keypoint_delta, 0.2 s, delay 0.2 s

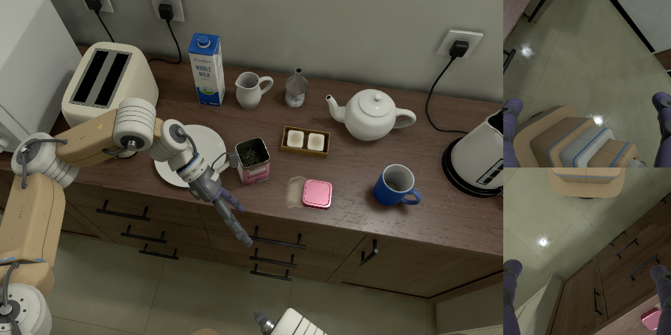R 47 705 12, 0 100 0, -57 0 82, 126, tips 0 -74 146, 0 74 147. L -26 781 267, 61 63 -49, 12 -68 -72, 126, tips 0 75 146, 0 -74 147. Camera 952, -1 89 45, 100 1 0

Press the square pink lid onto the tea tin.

R500500500501500500500500500 L578480472470559502503496549
